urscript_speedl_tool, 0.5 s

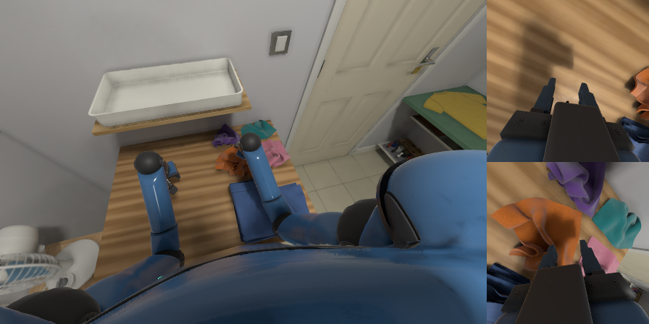R -6 643 485, -13 86 48, 42 -39 82, 46. L -316 634 333, -12 96 27, 88 -3 47, 47. Base. Camera 1497, 0 84 55, 100 0 0

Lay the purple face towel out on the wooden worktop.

speedl(in_tool([0.029, 0.028, 0.049, 0.08, -0.02, -0.62]), a=5) # right
rq_move(129) # right
speedl(in_tool([0.002, 0.135, 0.027, -0.09, -0.08, 0.10]), a=5) # left
rq_move(127) # left
set_base([0.000, 0.000, 0.000])
